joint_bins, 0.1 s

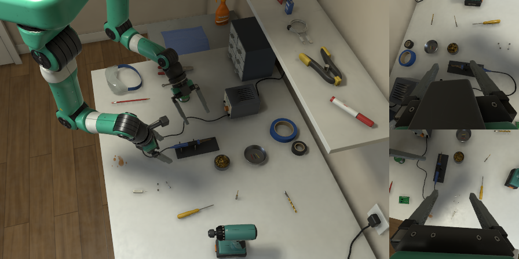R joints 12 -14 133 -156 105 -40, 242 -155 254, 27 34 -90, 62 -78 -11, 80. L joints -19 -20 113 10 -52 -31, 289 63 187, 56 -34 -75, -67 -72 -17, 80. Torso joints 605. Base. Camera 548 -784 1346, -17 55 -82, 95 30 0

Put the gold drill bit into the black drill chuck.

128 128 128 128 128 128 255 128 128 128 128 128 128 255 128 152 124 123
